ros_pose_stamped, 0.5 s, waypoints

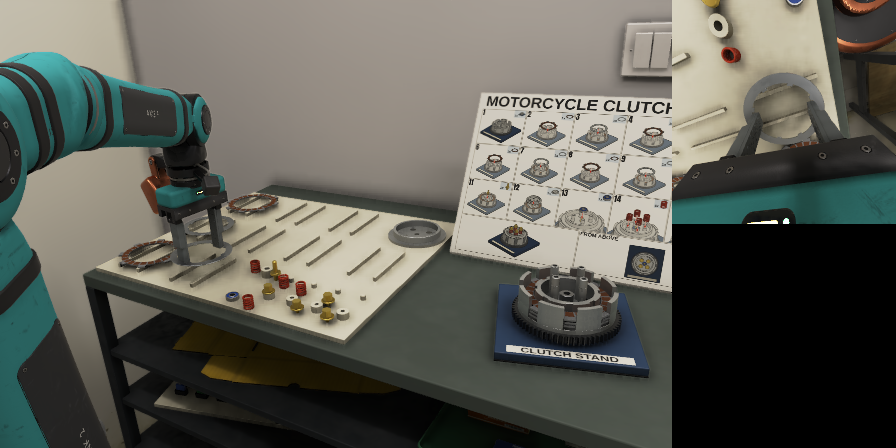R 485 125 913, 0 -1 -100, -94 33 0, 63. Camera -292 -443 1312, 86 35 -37, 35 -94 -6
pose: {position: {x: 0.4846, y: 0.1246, z: 0.9133}, orientation: {x: 0.579, y: -0.815, z: 0.001, w: 0.003}}
gripper: {position: 0.0634}

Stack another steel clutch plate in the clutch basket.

pose: {position: {x: 0.4823, y: 0.0647, z: 0.9499}, orientation: {x: 0.579, y: -0.815, z: 0.001, w: 0.003}}
gripper: {position: 0.0665}
